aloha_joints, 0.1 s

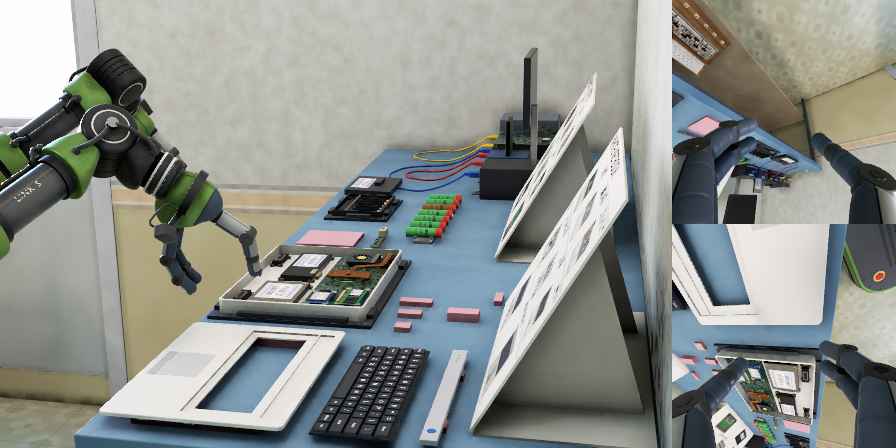R joints -35 -17 130 -42 -74 -111, 427 -83 89, 36 13 -92, -82 52 -24, 77, tips 0 -48 145, 12 46 147, -12 46 147. L joints 15 -14 134 -48 -91 -84, 414 418 138, 49 28 -83, -40 91 8, 59, tips 0 39 146, 12 -37 147, -12 -37 147. Torso joints 629. Base. Camera 222 -1399 503, 26 93 -26, 96 -28 -3
[0.269, -0.240, 2.334, -0.839, -1.580, -1.471, 0.47, 0.000, 0.039, 0.146, 0.012, -0.037, 0.147, -0.012, -0.037, 0.147, -0.610, -0.302, 2.267, -0.741, -1.297, -1.934, 0.61, 0.000, -0.048, 0.145, 0.012, 0.046, 0.147, -0.012, 0.046, 0.147, 0.629, 0.000, 0.000, 0.000]

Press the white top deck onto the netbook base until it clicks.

[0.269, -0.239, 2.332, -0.840, -1.579, -1.470, 0.47, 0.000, 0.040, 0.145, 0.012, -0.037, 0.147, -0.012, -0.037, 0.147, -0.433, -0.440, 2.379, -0.619, -1.230, -2.095, 0.64, 0.000, -0.050, 0.145, 0.012, 0.048, 0.147, -0.012, 0.048, 0.147, 0.630, 0.000, 0.000, 0.000]
